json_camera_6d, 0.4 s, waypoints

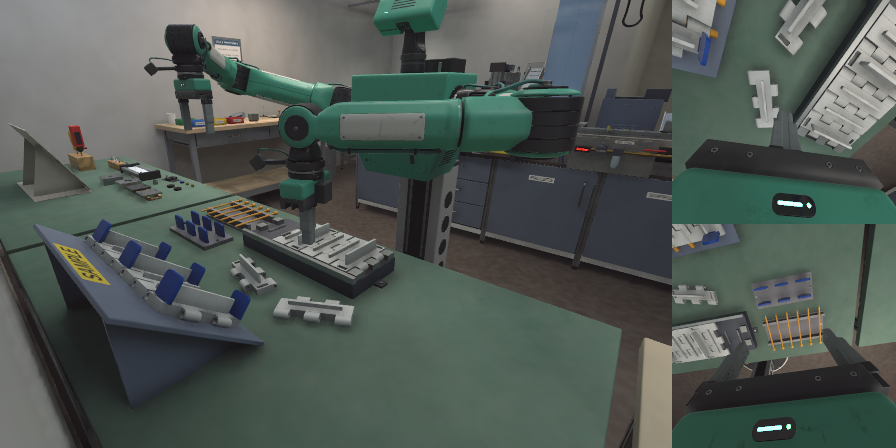R -373 -262 913, 0 93 38, -75 -25 62, 110. L -53 26 650, 1 93 37, 39 -35 85, 0. Base. Camera 409, 0 -93 -38
{"right": {"position": [-0.373, -0.262, 0.913], "rotation": [-0.664, 0.285, -0.691, -0.748, -0.248, 0.616], "gripper": 0.110}, "left": {"position": [-0.053, 0.026, 0.650], "rotation": [-0.919, -0.139, 0.368, 0.394, -0.348, 0.851], "gripper": 0.000}, "base": [0.000, 0.000, 0.000]}

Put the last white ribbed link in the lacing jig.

{"right": {"position": [-0.373, -0.262, 0.913], "rotation": [-0.664, 0.285, -0.691, -0.748, -0.249, 0.615], "gripper": 0.110}, "left": {"position": [-0.047, 0.054, 0.634], "rotation": [-0.956, -0.110, 0.272, 0.293, -0.358, 0.886], "gripper": 0.029}, "base": [0.000, 0.000, 0.000]}
